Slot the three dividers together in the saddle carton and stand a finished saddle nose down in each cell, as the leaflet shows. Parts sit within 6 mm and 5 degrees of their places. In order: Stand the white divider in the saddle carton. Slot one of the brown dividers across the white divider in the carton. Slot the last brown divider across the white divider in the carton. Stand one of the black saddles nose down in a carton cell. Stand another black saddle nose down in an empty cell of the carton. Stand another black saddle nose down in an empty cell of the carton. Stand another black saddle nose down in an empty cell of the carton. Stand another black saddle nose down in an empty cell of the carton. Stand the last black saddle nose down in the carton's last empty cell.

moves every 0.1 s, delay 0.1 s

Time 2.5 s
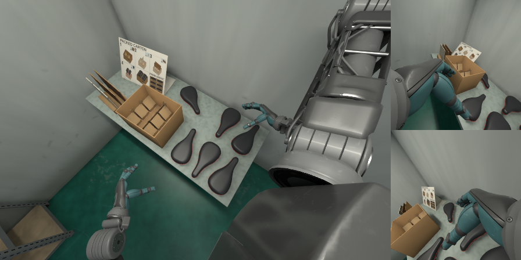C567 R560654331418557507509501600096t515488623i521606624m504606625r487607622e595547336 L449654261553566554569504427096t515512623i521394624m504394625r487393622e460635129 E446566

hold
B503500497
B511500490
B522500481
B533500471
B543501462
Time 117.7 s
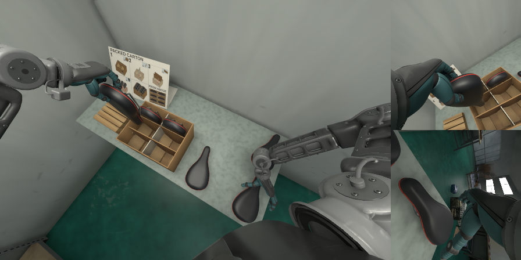C568 R571693242463578449582501443096t515473614i521619615m504620617r488621613e626589292 L428600326500600500452500412029t516478624i524434625m506434625r489457555e387565222 E470568

R502501499
hold
hold
R499500500 L501505500t503462486i497520493m499518492
L501510500t503467489i497517494m499516493
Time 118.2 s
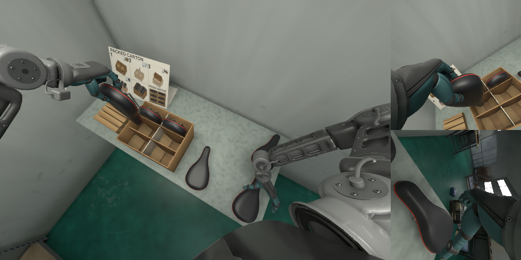C568 R572693241465579449583500444096t515473614i521619615m504620617r488621613e626589292 L428600326500600500452500412029t516478624i524434625m506434625r489457555e387565222 E470568

L500509500t502470491i497515495m499514495
L500503500t502473492i498514495m499513495
L500500500t502475493i499513496m500512495
Lt502476493
Lt501477494i498512497m500511496
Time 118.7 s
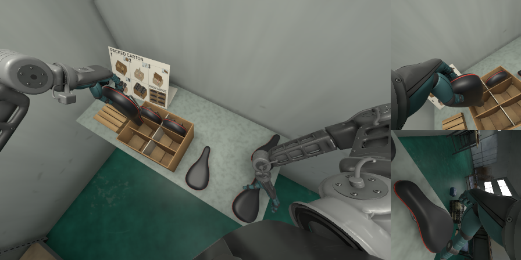C568 R572693241465579449583500444096t515473614i521619615m504620617r488621613e626589292 L428603326500600500452500412030t515479624i524434625m506434626r489457555e387567222 E470568

Lt501478494
L500499501t501478495i498511497
R498503500 L499503500t501479495
R497506500 L499508500501500501500
R494511500500499500500 L499517499502500501500m500510497
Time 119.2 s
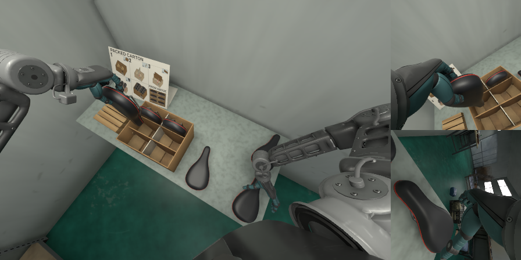C568 R572694241465579449583500444096t515473614i521619615m504620617r488621613e625591292 L428604326500600500452500412030t515479624i523434626m507434626r489457555e386568221 E470568

R492514499 L500524500
R491517499 L499534500501501500500
R493519498 L499539500m499510496
R495519497 L499545500501500501500e500517496
R496519495 L499546500e501517497
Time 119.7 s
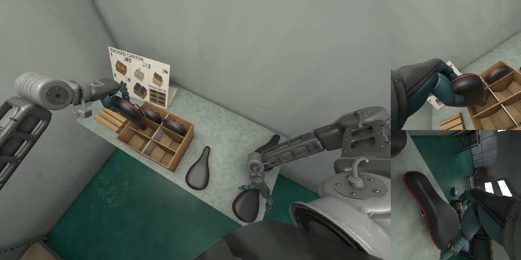C568 R568704240466579448583500445096t515473614i521619615m504620617r488621613e620599293 L428623326499600503451502413030t515479624i523434626m507434626r489457555e386576220 E470568

R497519495 L500547500e502517498
R497518496 L500546500e504518501
R497517496 L500544500e505519501
R497516496 L500542500e505518501
R498511497 L500537500e505515502
